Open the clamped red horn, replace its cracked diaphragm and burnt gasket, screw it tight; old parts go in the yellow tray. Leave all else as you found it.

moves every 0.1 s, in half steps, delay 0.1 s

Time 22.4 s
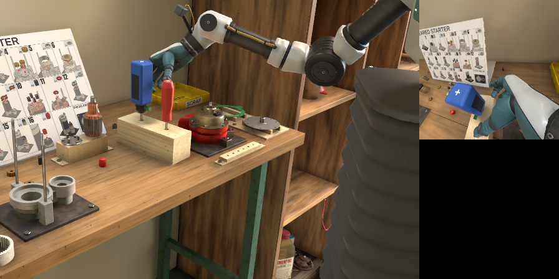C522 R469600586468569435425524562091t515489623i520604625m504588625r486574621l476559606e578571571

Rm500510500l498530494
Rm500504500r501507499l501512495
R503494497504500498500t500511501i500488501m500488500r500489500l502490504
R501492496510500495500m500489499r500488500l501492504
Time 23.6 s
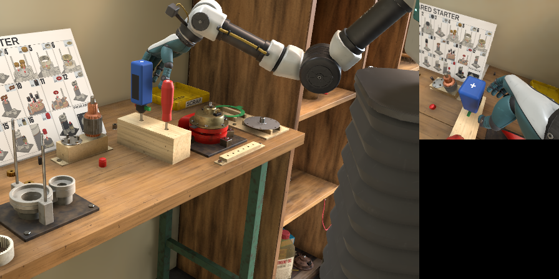C522 R471597585480592467425507565054t515514624i521582626m504583625r487584622l472585609e573573560

R499490483532498488500t499495500i500502500
R487494475529498486500
R477500466525498485500t500493500
R469502459522500485500
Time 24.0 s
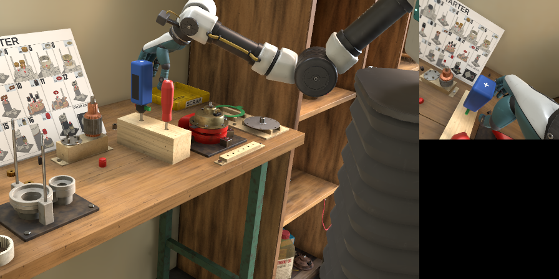C522 R469596582490599488424500564054t515513624i521582626m504582625r487583622l472585609e567573550

R474506463519500488500
R483508474514500491500
R492506485507500495500
hold
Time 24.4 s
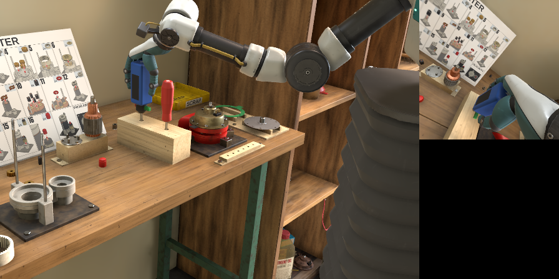C522 R464598576499600500423499564056t515511624i521582625m504582625r487583622l472585609e560568540

R501498499500500500500
hold
hold
Rt500506500i500495500m500495500r500495500l500496500
hold
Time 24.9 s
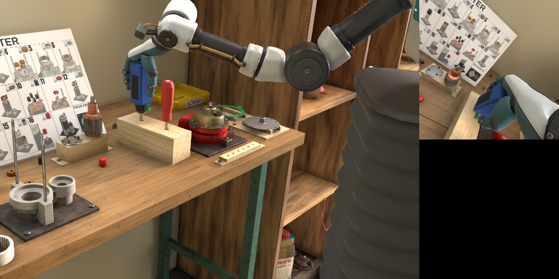C522 R464599576499600501423499564056t515511624i521582625m504582625r487583622l472585609e559567539

R503496497i500495500m500495500r500495500l500496500
Rt500504500i500495500m500495500r500495500l500496500
Rt500504500i500495500m500495500r500495500l500496500
Ri500495500m500495500r500495500l500496500
